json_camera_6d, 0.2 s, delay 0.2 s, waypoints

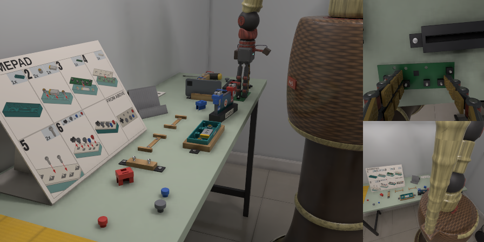R 259 -127 1369, 0 94 35, 39 -32 86, 75. Base. Camera 382, 0 -94 -35
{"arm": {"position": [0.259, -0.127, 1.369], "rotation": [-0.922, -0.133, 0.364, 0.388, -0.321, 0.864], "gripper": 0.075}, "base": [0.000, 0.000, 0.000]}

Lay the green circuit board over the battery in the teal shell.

{"arm": {"position": [0.259, -0.165, 1.355], "rotation": [-0.927, -0.131, 0.352, 0.375, -0.319, 0.870], "gripper": 0.069}, "base": [0.000, -0.001, 0.000]}
